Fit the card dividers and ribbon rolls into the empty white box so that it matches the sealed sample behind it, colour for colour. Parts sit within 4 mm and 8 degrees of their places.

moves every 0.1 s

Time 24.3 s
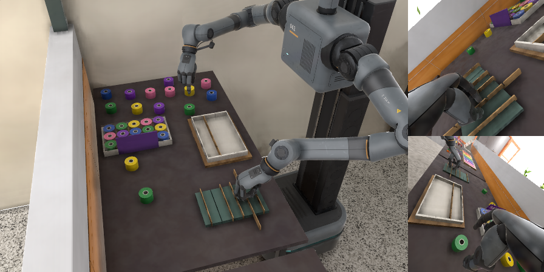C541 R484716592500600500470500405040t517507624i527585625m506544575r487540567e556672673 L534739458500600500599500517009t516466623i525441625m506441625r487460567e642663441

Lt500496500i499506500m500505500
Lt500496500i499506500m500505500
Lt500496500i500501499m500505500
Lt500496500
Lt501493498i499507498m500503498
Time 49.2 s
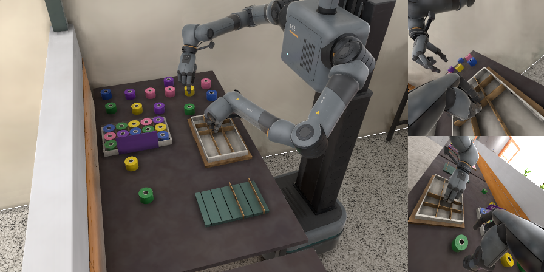C541 R484716592500600500470500405040t517507624i527585625m506544575r487540567e556672673 L510738547498599511518511402000t516458623i524446625m506446624r486457556e577678457

Lt500501500i500499500m500499500
Lt500501500i500499500
L500500500t500501500i500498500m500498500
L500496500t500501500i500498500m500498500
L500491500t500505500i501494500m500494500r500501502
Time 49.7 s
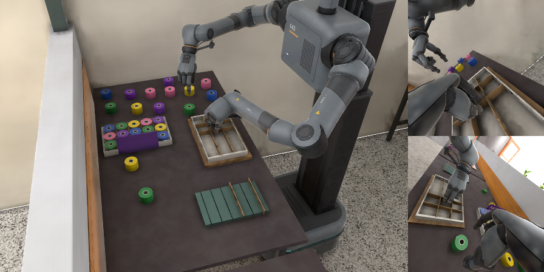C541 R484716592500600500470500405040t517507624i527585625m506544575r487540567e556672673 L510738547498599510518511402001t516461623i524443625m506443625r486457556e577677457

L500485500t501508500m500494500r500501505e497491496
L500482497i500496499m500496500r500502506
L501486482500496500500r500502506
L502493462499489499500r500501505
L503497445499479499500r500500504
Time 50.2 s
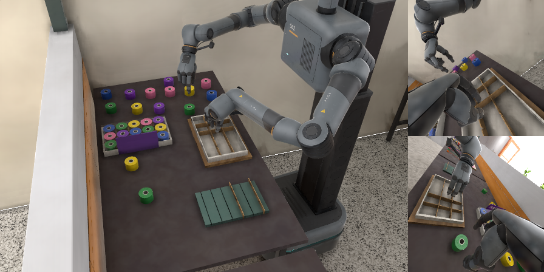C541 R483716592500600500470500405040t517507624i527585625m506544575r487540567e556672673 L511731539498600510525510404014t517468623i525438624m506438625r487460564e581673451

L503498434499469498500
L505500430499463498500
L506501431498461498500
L509500432498460497500
L512500432498460497500
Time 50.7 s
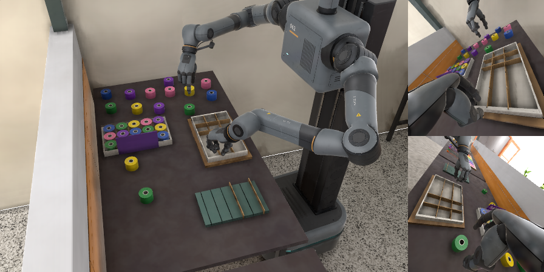C541 R484716592500600500470500405040t517507624i527585625m506544575r487540567e556672673 L513730502497600506580506441014t517468623i525438624m506438625r487460566e609667438

L515501432497460498500
L517501433497461498500
L519501433498462498500
L518502437498466498500
L514503452498478499500
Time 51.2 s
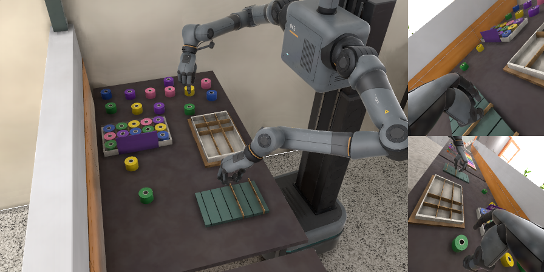C541 R484716592500600500470500405040t517507624i527585625m506544575r487540567e556672673 L522731465499600501600501507014t517468623i525438624m506438625r487460566e631662438

L509503468499490499500
L505503482
L502502491499499500500
hold
hold
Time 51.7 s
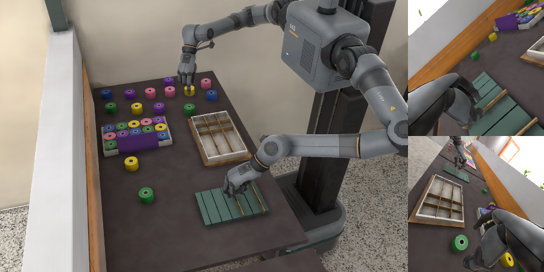C541 R484716592500600500470500405040t517507624i527585625m506544575r487540567e556672673 L525732456500600500599500516014t517468623i525438624m506438625r487460566e634659437

L500500500
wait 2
L501507500
L501514500
L501516500
L500514500t500498500i500502500m500503500
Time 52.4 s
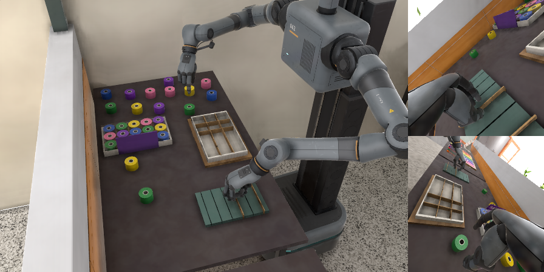C541 R484716592500600500470500405040t517507624i527585625m506544575r487540567e556672673 L525736456500600500599500516014t517468623i525438624m506438625r487460566e634662438

L501510500t500496500i500504500m500505500
L501506500m500505500
Lt500496500i500504500m500505500
L500501500t500496500i500504500m500505500
Li500504500m500505500
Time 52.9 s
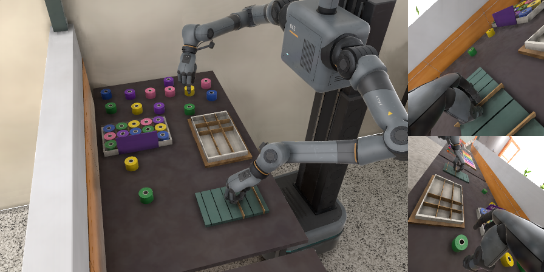C541 R484716592500600500470500405040t517507624i527585625m506544575r487540567e556672673 L525739456500600500599500516005t517464623i524442624m506444625r487460566e634665439

Lt500496500i500504500m500504500
Lt500496500i500505500m500500499
L500499500t500494498i500503499m500504498
L500495500t502480491i499509495m500511493r500500498
L500489500t505468483i499516492m500517490r500500497
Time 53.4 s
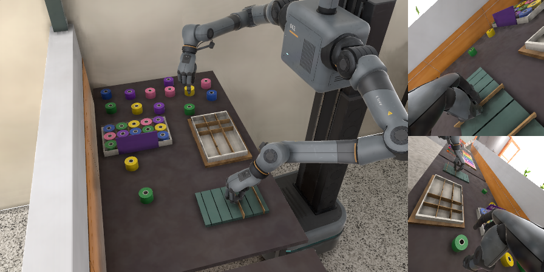C541 R484716592500600500470500405040t517507624i527585625m506544575r487540567e556672673 L525739456500600500599500516000t517461624i524445625m506447625r487460566e634664439

L500481500t505466481i499517491m500518489
L500477503i499518492r500500497e498480494
L495484518500505500500t505468482r500500497e494492496
L490493534500511500500
L487498548501522501500r500500497
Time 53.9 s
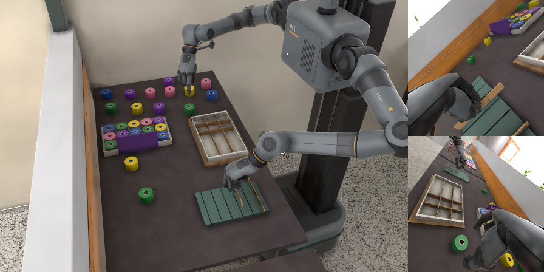C541 R484716592500600500470500405040t517507624i527585625m506544575r487540567e556672673 L523731463499600500600501509000t517458622i524445624m506448624r487459561e632660437

L484499556501533502500
L485499559502536502500
L487499562502536502500i498519491r500499498
L491499559502535503500
L493498558502537503500
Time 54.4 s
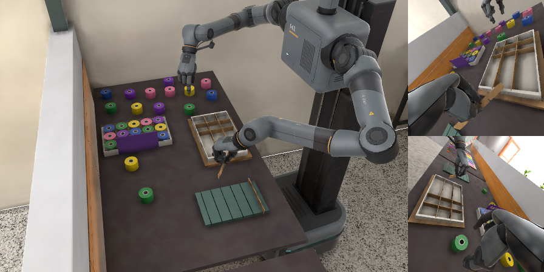C541 R484716592500600500470500405040t517507624i527585625m506544575r487540567e556672673 L517730492497600503588504453000t517458622i524446624m506448624r487459558e615665437

L494498556502540503500r500499498
L494499556502542503500
L495499557502539502500
L497498555501533502500
L498498543501522501500
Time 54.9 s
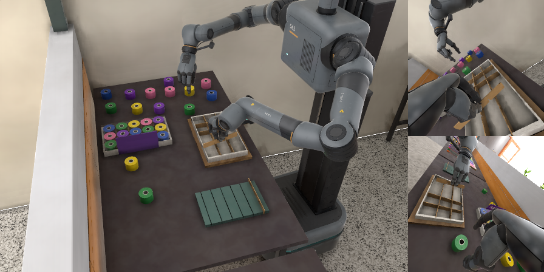C541 R483716592500600500470500405040t517507624i527585625m506544575r487540567e556672673 L514730526495600508529509405000t517458622i524446624m506448624r486458556e590667443

L499499527501511500500
L500500514501505500500
L501500507501503500500
L500500503
L499500501500500501500
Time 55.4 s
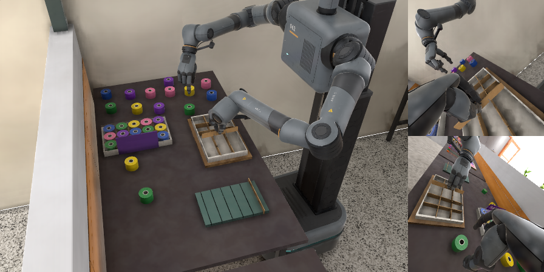C541 R484716592500600500470500405040t517507624i527585625m506544575r487540567e556672673 L514730534496599510518511402000t517458622i524446624m506448624r486458556e583669447

hold
hold
hold
hold
L500502499501503499500
L500504499502505498500
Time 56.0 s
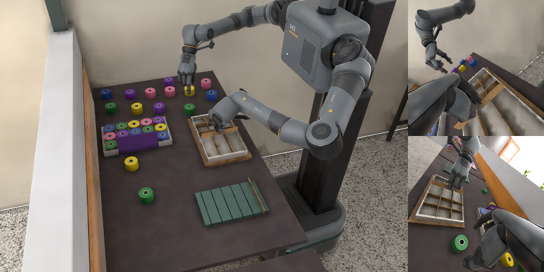C541 R484716592500600500470500405040t517507624i527585625m506544575r487540567e556672673 L514730534496599510517511402000t517458622i524446624m506448624r486458556e583669447

L499504500502504499500
L500504500500501501500
L501504500
L501505500
L500506500
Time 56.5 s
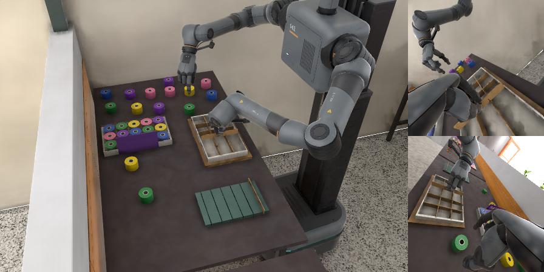C541 R484716592500600500470500405040t517507624i527585625m506544575r487540567e556672673 L514732534496599511513512402000t517458622i524446624m506448624r486458556e583671448

L499506500t506469483i498520490m500517491r500499500
L500506501
L501506501
L501506500
L500505499
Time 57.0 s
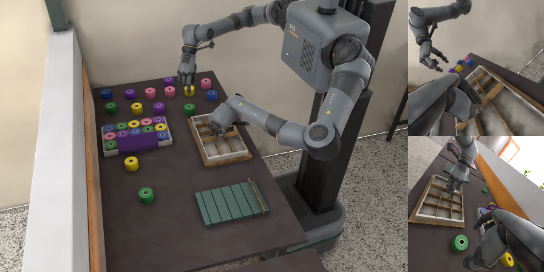C541 R484716592500600500470500405040t517507624i527585625m506544575r487540567e556672673 L514736534496599511513512402000t517459622i524446624m506448625r486457556e583672449

L500505499
L500505500
hold
hold
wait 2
L500500500
